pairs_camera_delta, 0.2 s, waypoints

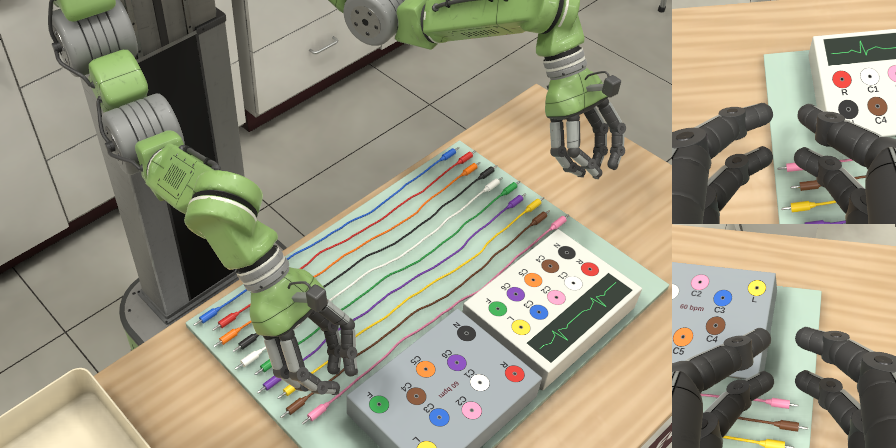R -6 187 1066, 49 82 29, -64 57 -51, 17, tips 18 -16 147, 18 16 146, -18 16 147, -18 -16 147. L 397 -91 1310, 35 90 26, -83 43 -36, 17, tips 18 17 147, 18 -16 146, -18 -16 146, -18 16 146. Base. Camera 1082, -1 -67 -75

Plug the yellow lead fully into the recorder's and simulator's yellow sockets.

R: position x=-8 y=-10 z=+16 rotation rx=+5.7 ry=-17.8 rz=-6.0 grip=-1 thumb thumb_x=+0 thumb_y=+0 thumb_z=+0 index index_x=+0 index_y=+0 index_z=+0 middle middle_x=+0 middle_y=+0 middle_z=+0 ring ring_x=+0 ring_y=+0 ring_z=+0 | L: position x=-16 y=-2 z=+10 rotation rx=+9.1 ry=+7.9 rz=+15.4 grip=+1 thumb thumb_x=+0 thumb_y=+0 thumb_z=+0 index index_x=+0 index_y=+0 index_z=+0 middle middle_x=+0 middle_y=+0 middle_z=+0 ring ring_x=+0 ring_y=+0 ring_z=+0 | base forward=+0 left=+0 turn_left=+0.0
